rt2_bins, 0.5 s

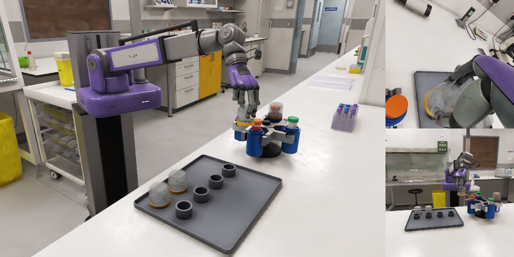R 709 193 194, 0 -1 -100, 95 -32 0, 45, tips 15 17 122, 24 76 123, 6 77 123, -8 28 65, -17 31 57. Base. Camera 1284 -374 454, -78 51 -37, 55 84 0

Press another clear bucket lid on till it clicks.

0 144 216 154 128 128 128 173 128 128 128 128 128 128 128 128 128 128 128 127 128 128 128 128 128 128
